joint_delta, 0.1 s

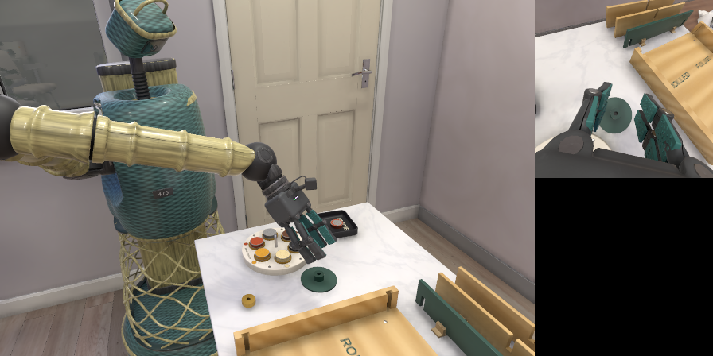R joints 118 7 73 108 72 52 74, 665 303 99, 50 40 -77, 64 -77 1, 50. Torso joints 407. Camera 1235 9 574, -86 28 -43, 33 94 -6

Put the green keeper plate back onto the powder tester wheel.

R481502494499472484493500
